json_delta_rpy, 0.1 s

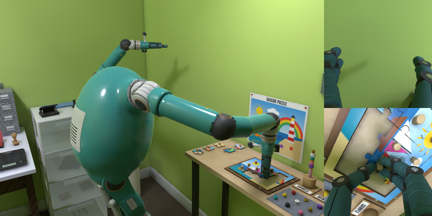R 467 -494 28, -1 1 -100, 78 63 0, 7, tips 0 -13 146, 12 12 147, -12 10 146. L 451 349 533, 96 -27 -7, -27 -96 2, 126, tips 0 75 145, 12 -74 147, -12 -74 147. Base. Camera -451 -1201 650, 48 83 -28, 86 -50 -3

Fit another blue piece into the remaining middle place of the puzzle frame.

{"right": {"grip": 0.12, "index": {"index_x": 0.0, "index_y": 1.0, "index_z": -0.1}}}
